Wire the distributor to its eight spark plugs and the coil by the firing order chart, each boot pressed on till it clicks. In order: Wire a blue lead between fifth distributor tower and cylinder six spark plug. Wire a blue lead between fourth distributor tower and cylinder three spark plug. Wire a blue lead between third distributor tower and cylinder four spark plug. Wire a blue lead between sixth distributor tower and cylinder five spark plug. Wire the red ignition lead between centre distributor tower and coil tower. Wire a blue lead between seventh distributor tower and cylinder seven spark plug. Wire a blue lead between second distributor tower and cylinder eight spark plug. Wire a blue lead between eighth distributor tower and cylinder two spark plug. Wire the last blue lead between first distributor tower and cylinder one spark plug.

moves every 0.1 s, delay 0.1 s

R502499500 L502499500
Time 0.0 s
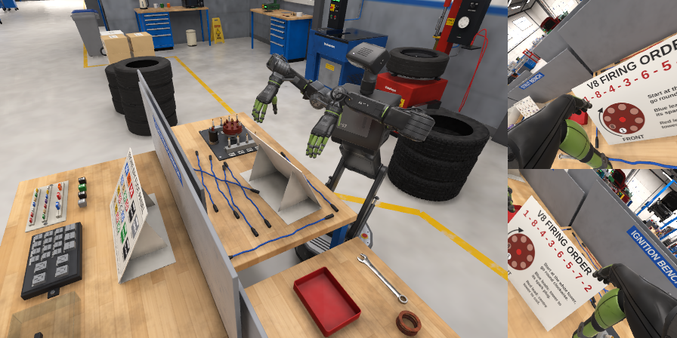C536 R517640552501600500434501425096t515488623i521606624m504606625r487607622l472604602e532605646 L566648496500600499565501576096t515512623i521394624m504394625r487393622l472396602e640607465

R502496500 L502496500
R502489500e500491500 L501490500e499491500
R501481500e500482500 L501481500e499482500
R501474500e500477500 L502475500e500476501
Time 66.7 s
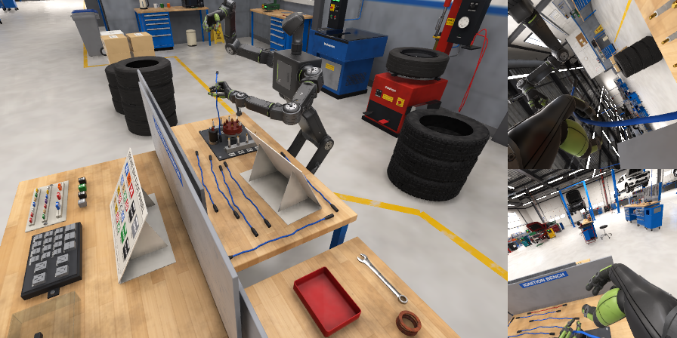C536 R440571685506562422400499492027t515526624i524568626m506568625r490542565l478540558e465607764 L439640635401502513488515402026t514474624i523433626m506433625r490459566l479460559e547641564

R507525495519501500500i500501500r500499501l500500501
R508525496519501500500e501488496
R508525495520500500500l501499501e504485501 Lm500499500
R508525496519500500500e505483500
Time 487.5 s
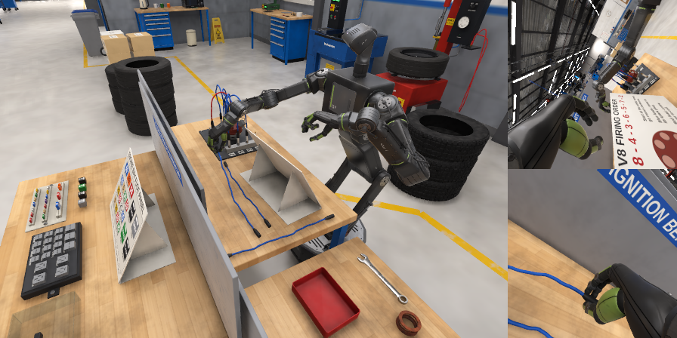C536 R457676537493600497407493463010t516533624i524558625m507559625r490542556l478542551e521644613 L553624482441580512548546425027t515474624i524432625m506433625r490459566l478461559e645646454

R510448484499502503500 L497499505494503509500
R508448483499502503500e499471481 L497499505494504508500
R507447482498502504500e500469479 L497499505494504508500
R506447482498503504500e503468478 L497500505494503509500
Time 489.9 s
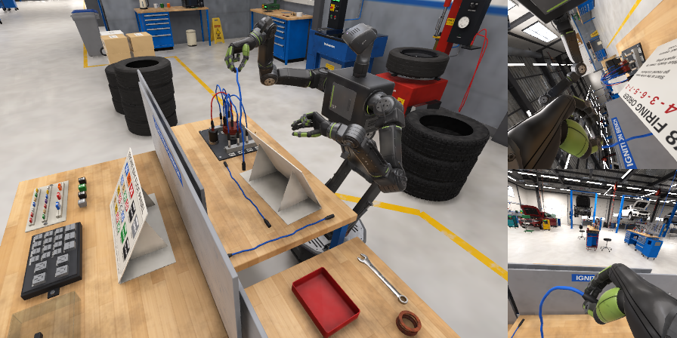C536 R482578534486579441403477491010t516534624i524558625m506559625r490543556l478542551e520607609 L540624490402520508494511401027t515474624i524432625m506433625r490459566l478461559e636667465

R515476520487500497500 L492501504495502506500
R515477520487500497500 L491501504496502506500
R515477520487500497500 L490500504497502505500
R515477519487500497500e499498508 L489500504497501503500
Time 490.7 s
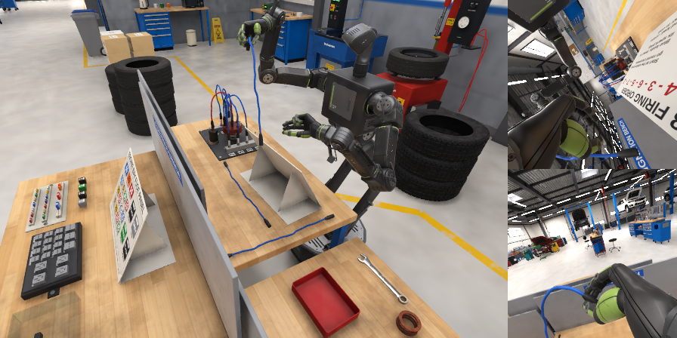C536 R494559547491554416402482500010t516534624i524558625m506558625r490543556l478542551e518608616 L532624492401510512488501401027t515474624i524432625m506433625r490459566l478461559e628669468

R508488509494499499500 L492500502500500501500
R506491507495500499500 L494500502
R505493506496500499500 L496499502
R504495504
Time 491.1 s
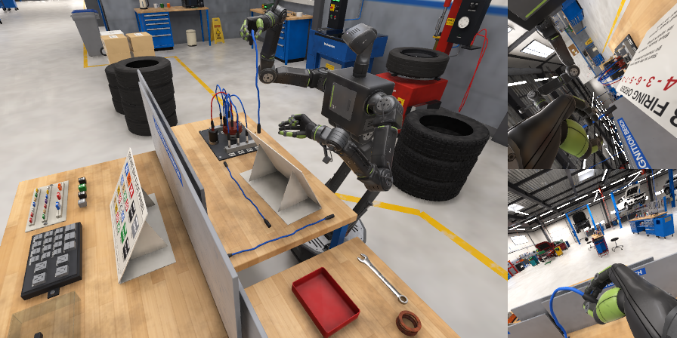C536 R497555550492547412401485500010t516534624i524558625m506558625r490543556l478542551e518608617 L528625493401509512488500401027t515474624i524432625m506433625r490459566l478461559e625669469

R502498502 L500499501
hold
hold
hold
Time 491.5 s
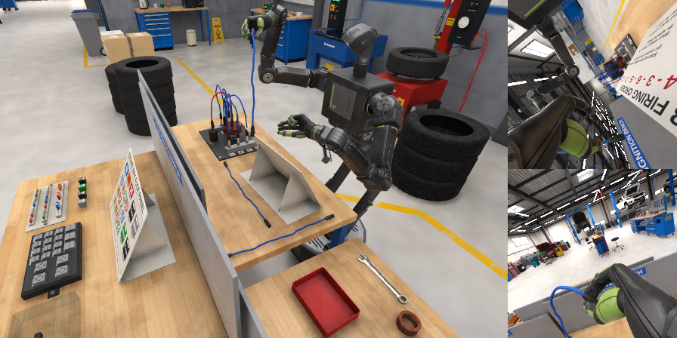C536 R497554551493546412401485500010t516534624i524558625m506558625r490543556l478542551e518607617 L528625493401509512488500401027t515474624i524432625m506433625r490459566l478461559e624668469

hold
L502499501
L502499500
hold
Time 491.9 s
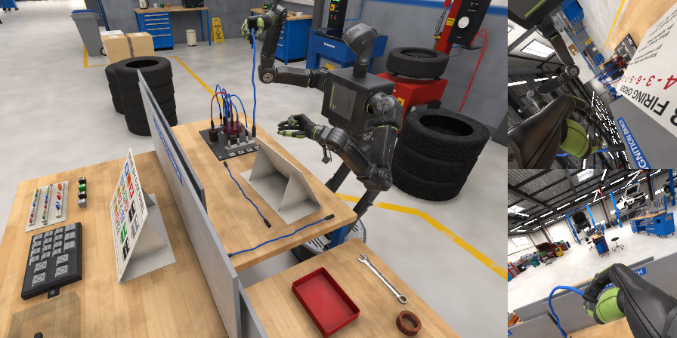C536 R497554551493546412401485500010t516534624i524558625m506558625r490543556l478542551e518607617 L528625493401509512488500401027t515474624i524432625m506433625r490459566l478461559e624669469

hold
hold
hold
Rt501518494m500492497
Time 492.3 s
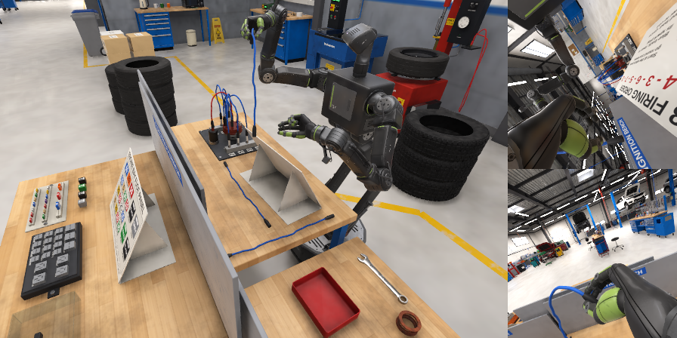C536 R497554551493546412401485500010t516534624i524558625m506558625r490543556l478542551e518607617 L528625492401509512488500401027t515474624i524432625m506433625r490459566l478461559e625668469

hold
hold
hold
hold
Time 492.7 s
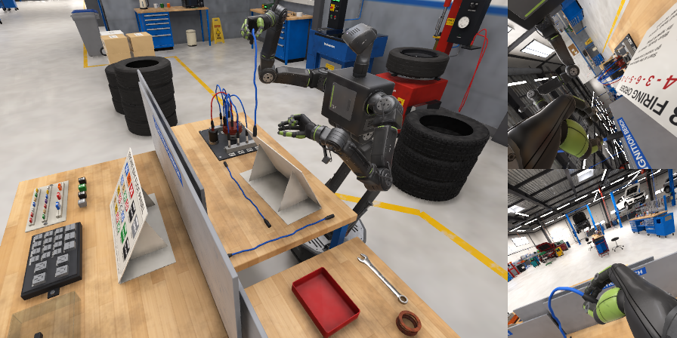C536 R497554551493546412401485500010t516533624i524558625m507559625r490543556l478542551e518607617 L528625492401509512488500401027t515474624i524432625m506433625r490459566l478461559e625668469

hold
hold
hold
hold
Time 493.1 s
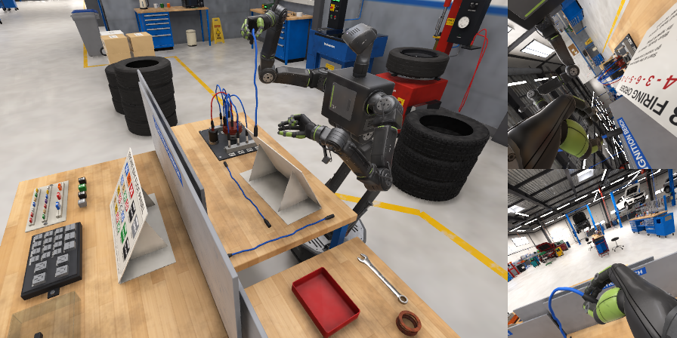C536 R497554551493546412401485500010t516533624i524558625m507559625r490543556l478542551e518607617 L528625492401509512488500401027t515474624i524432625m506433625r490459566l478461559e625668469

hold
hold
hold
hold
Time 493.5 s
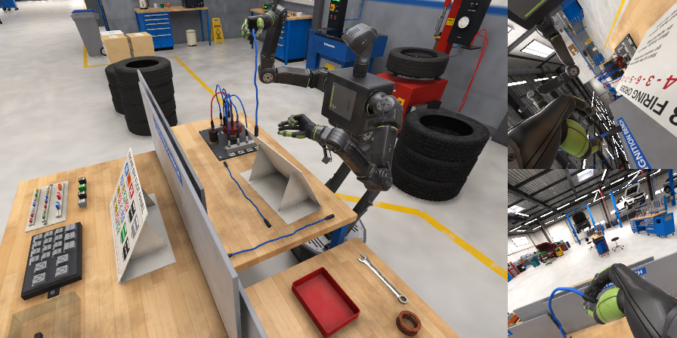C536 R497554551493546412401485500010t516533624i524558625m507559625r490543556l478542551e518607617 L528625492401509512488500401027t515474624i524432625m506433625r490459566l478461559e625668469

Rt502519493
hold
hold
hold
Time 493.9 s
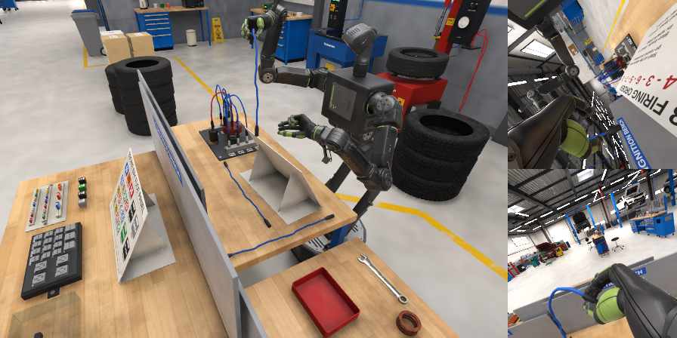C536 R497554551493546412401485500010t516534624i524558625m507559625r490543556l478542551e518607617 L528625492401509512488500401027t515474624i524432625m506433625r490459566l478461559e625668469

hold
hold
hold
hold
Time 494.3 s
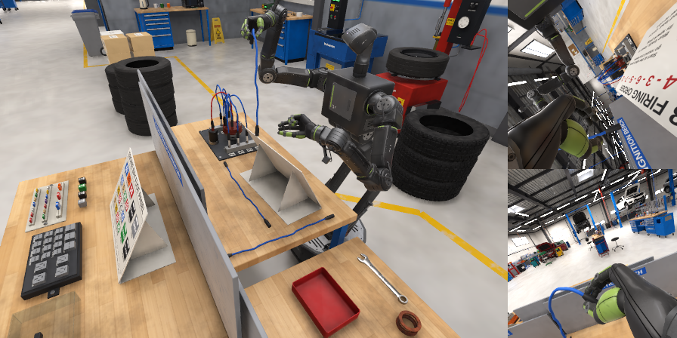C536 R497554551493546412401485500010t516534624i524558625m507559625r490543556l478542551e518607617 L528625492401509512488500401027t515474624i524432625m506433625r490459566l478461559e625668469

hold
L500499502t500502500i500499500m500498500
L493499505498501500500
L484499508496501501500
L477500511494502501500
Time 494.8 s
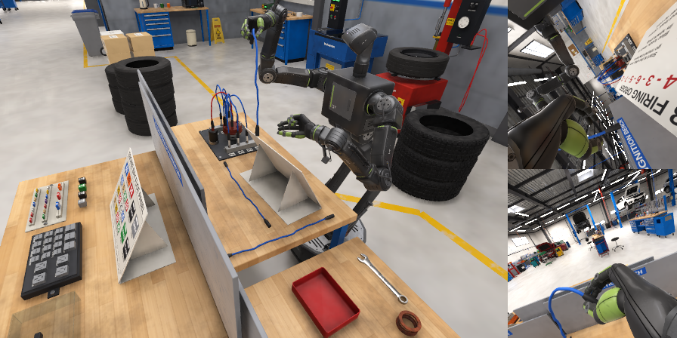C536 R497554551493546412401485500010t516534624i524558625m507559625r490543556l478542551e518607617 L526625493401509512487499401029t515475624i524431625m506431625r490459566l478461559e623668469

L474500513494502500500
L475500512495501500500
Rt503519493 L479500510496501501500
L483500506497501501500
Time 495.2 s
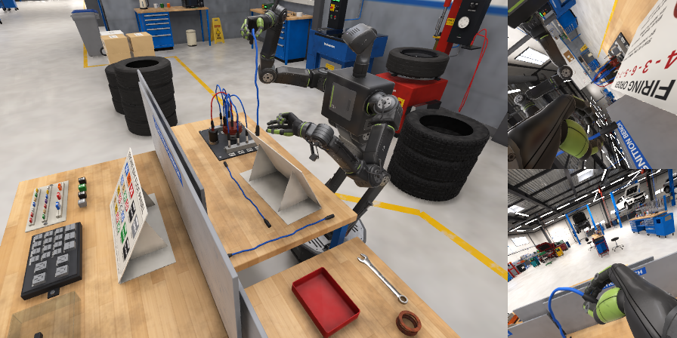C536 R497554551493546412401485500010t516534624i524558625m507559625r490543556l478542551e518607617 L517625497401509514485492401030t515476624i524431625m506431625r490459566l478461559e614665471

L487500504
L488500503
L489500503
L492500502
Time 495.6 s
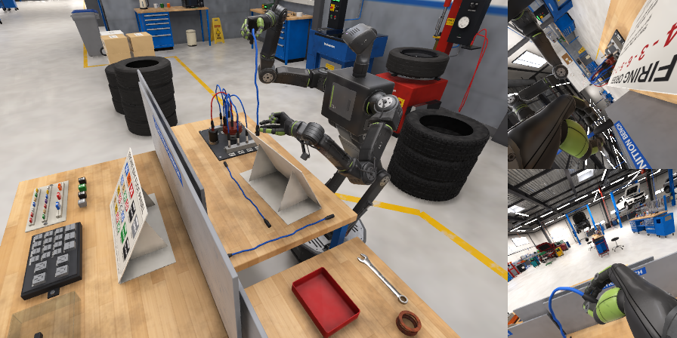C536 R497554551493546412401485500010t516534624i524558625m507559625r490543556l478542551e518607617 L509626499402509515484489402030t515476624i524431625m506431625r490459566l478461559e608663473

L496500502
L499499501
hold
hold
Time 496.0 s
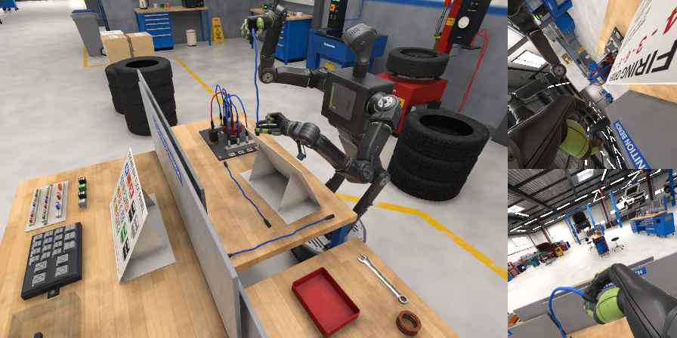C536 R497554551493546412401485500010t516534624i524558625m507559625r490543556l478542551e518607617 L506626500402509515484489402030t515476624i524431625m506431625r490459566l478461559e606662474

hold
L502501500501500504500t500495500i500503500m500505500
L503502500501500507500
Li500503500m500505500
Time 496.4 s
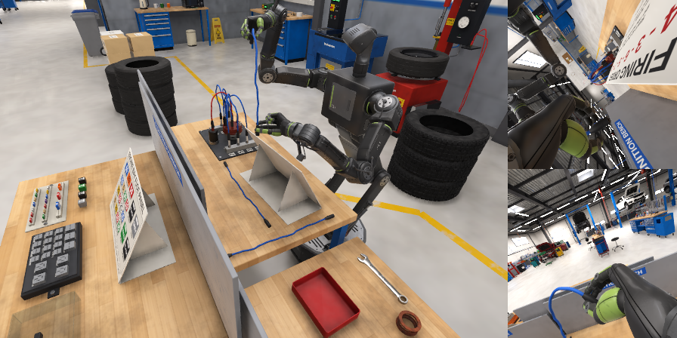C536 R497554551493546412401485500010t516534624i524558625m507559625r490543556l478542551e518607617 L506626500401505515484489402026t515474624i524433625m506433625r490459566l478461559e606663474

L502499501500500502500t500496500i500503500m500505500
L501499501i500503500m500505500
Lt500497500i500503500m500505500
Lt500497500i500503500m500505500
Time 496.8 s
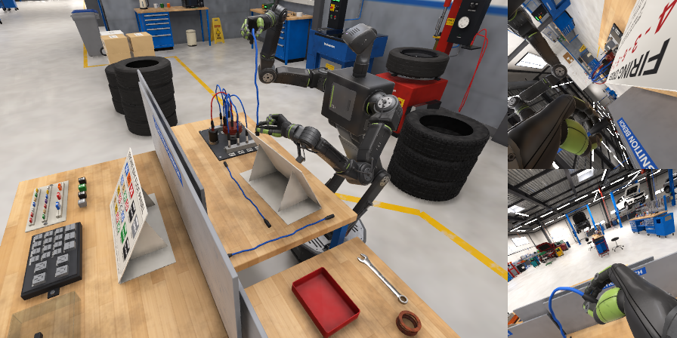C536 R497554551493546412401485500010t516534624i524558625m507559625r490543556l478542551e518607617 L506626500401502515485489402017t515469624i524436625m506439625r490459566l478461559e607665475

Lt500496500i500503500m500505500
Lt500501500i500503500m500500499
Li500504500m500500499
hold
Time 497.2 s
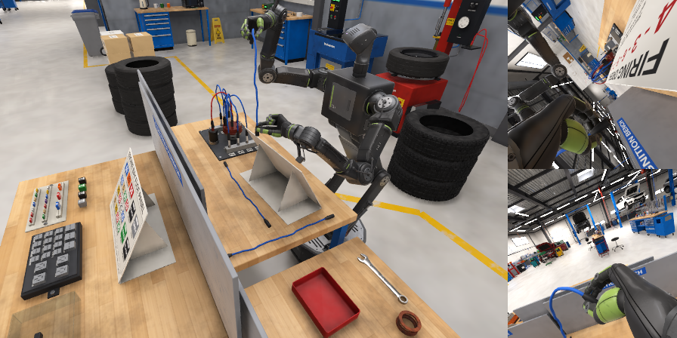C536 R497554551493546412401485500010t516534624i524558625m507559625r490543556l478542551e518607617 L506627500401502515485489402012t515468625i524439625m506442626r490459566l478461559e607665475

Li500504500
Lt501492498i500501499m500502499
Lt501484496i499504498m500506498r500500497l500500498
Lt502479493i498507497m499508496l501500497
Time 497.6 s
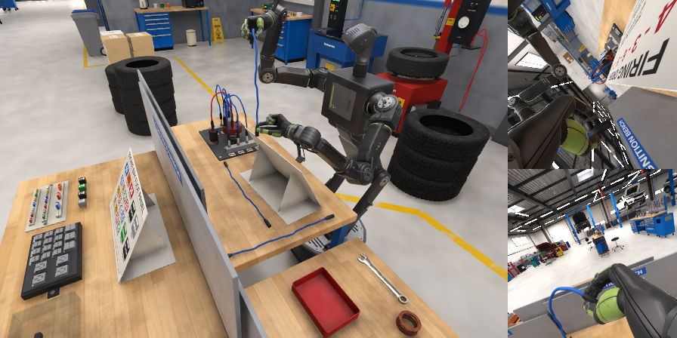C536 R497554551493546412401485500010t516534624i524558625m507559625r490543556l478542551e518607617 L506627500401502515485489402011t515468624i524441625m506443625r490459566l478461559e607665475

Lt502482494i498509497r500500497
Lt501488496i499508497m499506497r500500497l501499497
Lt501489497i499508498m500506498
Lr500500497l500500498
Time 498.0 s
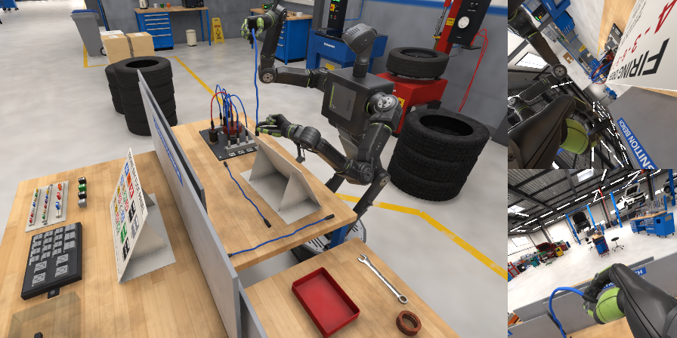C536 R497554551493546412401485500010t516534624i524558625m507559625r490543556l478542551e518607617 L506627500401502515485489402009t515466624i524441625m506443624r490460561l479460555e607665475

Lr500500497l500500498
hold
Lr500499498l500499498
hold
hold
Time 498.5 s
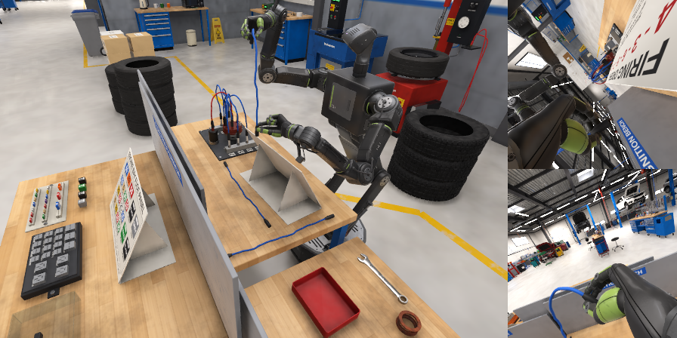C536 R497554551493546412401485500010t516534624i524558625m507559625r490543556l478542551e518607617 L506627500401502515485489402009t515467624i524442625m506444625r491459558l479460553e607665475

Lt501487496r499499499l500499499
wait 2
Lt501493498i499504499m500503499
Lt500499500i500501500m500501500
Lt500502500i500498500m500498500
Lt500504500i500496500m500496500
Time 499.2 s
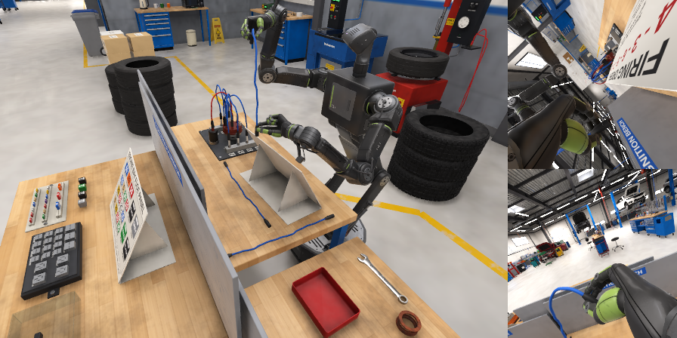C536 R497554551493546412401485500010t516534624i524558625m507559625r490543556l478542551e518607617 L506627500401502515485489402011t515468625i524441626m506443625r490458557l478458551e607665475

hold
Lt500501500m500496500r500501502l500501501
Lt500499500m500497500r500500503l501502503
Lr500501503l501503504
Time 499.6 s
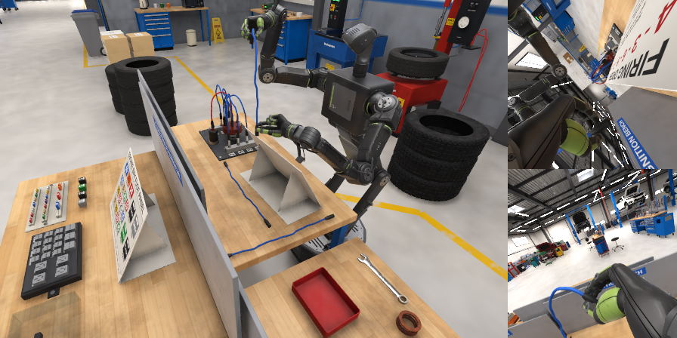C536 R497554551493546412401485500010t516534624i524558625m507559625r490543556l478542551e518607617 L506627500401502515485489402018t515471624i524437626m506438625r490459558l478459552e607665475

Lr500501506l501501505
L499499501
Lr500500504l500500503
Lr500500502
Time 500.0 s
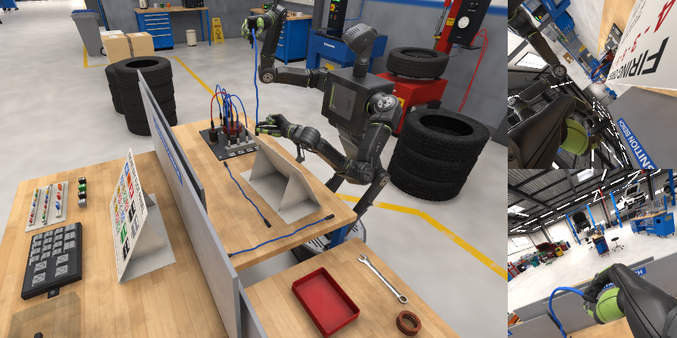C536 R497554551493546412401485500010t516534624i524558625m507559625r490543556l478542551e518607617 L506627500401502515485489402018t515470624i524437626m506437625r490460564l479461557e607665475

L501499501r500500502l500500502
Lr500500501
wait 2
Lt500495500i500506500m500505500
Rt504519493m499491496
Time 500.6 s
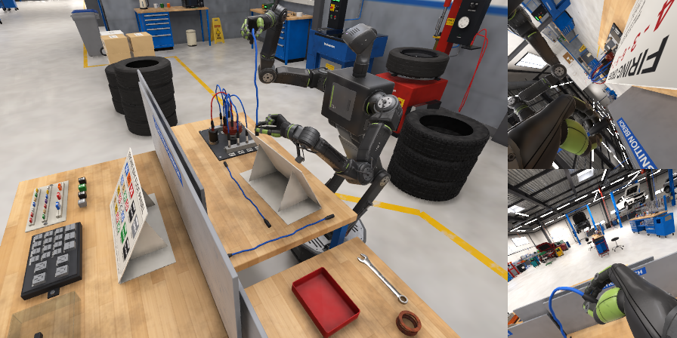C536 R497554551493546412401485500010t516534624i524558625m507559625r490543556l478542551e518607617 L506627500401502515485489402018t515470624i524437626m506437625r490460566l479461560e607665475

Lt500495500i500507499m500505500
Lt500499500i500503499m500501500
Lt501491497i499505498m500503498r500500499l500500499
Lt502483494i498508497m499506496r500500497l501500497
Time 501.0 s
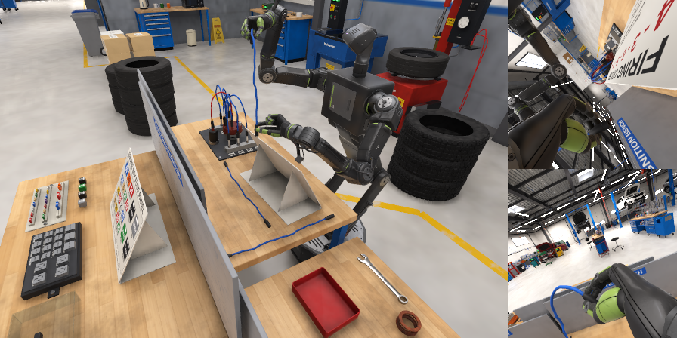C536 R497554551493546412401485500010t517534624i524558625m506558625r490543556l478542551e518607617 L506627500401502515485489402012t515468625i524441626m507441626r490460566l479461560e607665475

Lt503478492i498511496m499509496
Lr500500497l501499497
Lt503480493r500500497
Li497511496l500500498
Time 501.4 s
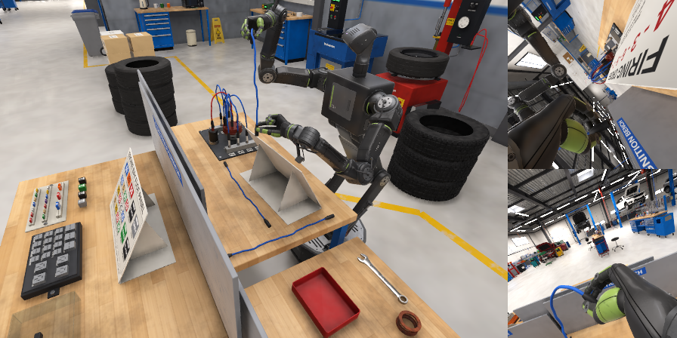C536 R497554551493546412401485500010t517534624i524558625m506558625r490543556l478542551e518607617 L506627500401502515485489402009t515466624i525442626m506442625r490460563l479461556e607665475

Lr500500497l500500498
Rt501519493m500493497
Lr500499497l500499498
hold
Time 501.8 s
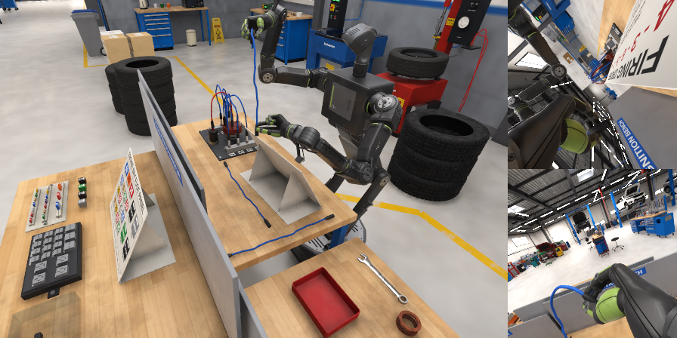C536 R497554551493546412401485500010t517534624i524558625m506558625r490543556l478542551e518607617 L506627500401502515485489402010t515466624i524442626m506442625r490460560l479460554e607665475

hold
Lm500508496r500499498l500499498
hold
hold
Lr499498499
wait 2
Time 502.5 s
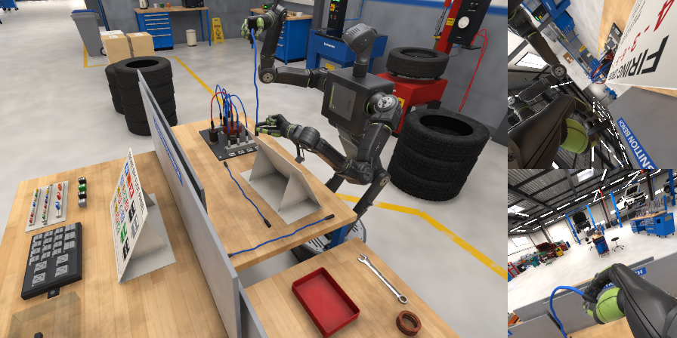C536 R497554551493546412401485500010t517534624i524558625m507558625r490543556l478542551e518607617 L506627500401502515485489402010t515466624i524442626m507442625r490457556l478458551e607665475

hold
hold
hold
hold
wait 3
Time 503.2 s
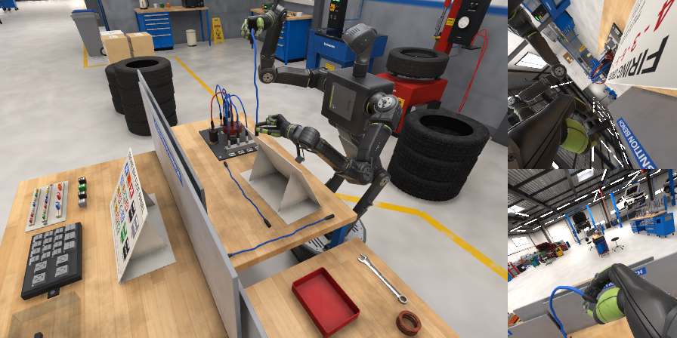C536 R497554551493546412401485500010t517534624i524558625m507558625r490543556l478542551e518607617 L506627500401502515485489402010t515466624i524442626m507442625r490457556l478458551e607665475

hold
hold
hold
hold
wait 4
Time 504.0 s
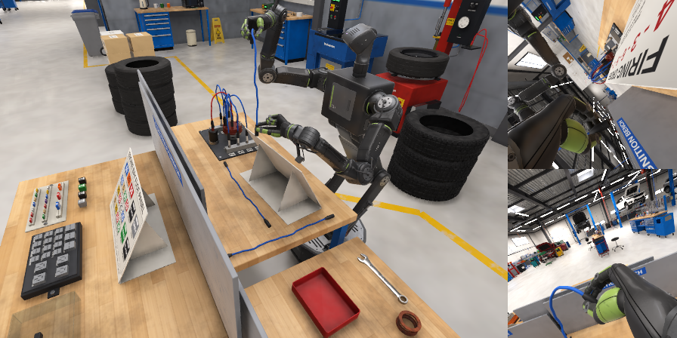C536 R497554551493546412401485500010t517534624i524558625m507558625r490543556l478542551e518607617 L506627500401502515485489402010t515466624i524442626m507442625r490457556l478458551e607665475

hold
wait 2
B499496500
B498488500
B497478500
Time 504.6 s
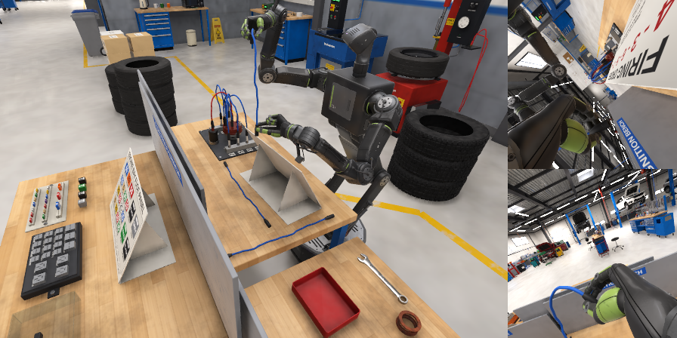C536 R497554551493546412401485500010t517534624i524558625m507558625r490543556l478542551e518607618 L506627500401502515485489402010t515466624i524442626m507442625r490457556l478458551e607665476

B496470500
B494461501
B493454501
Rt500519493 B492448501
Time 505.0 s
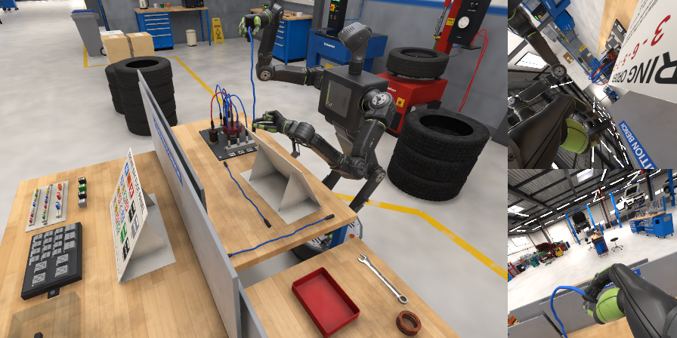C536 R493554562493546412401485500010t517534624i524558625m507558625r490543556l478542551e514608629 L502627511401502515485489402009t515466624i524442626m507442625r490457556l478458551e603665488

B491444500
B491440500
B491438501
B491437501
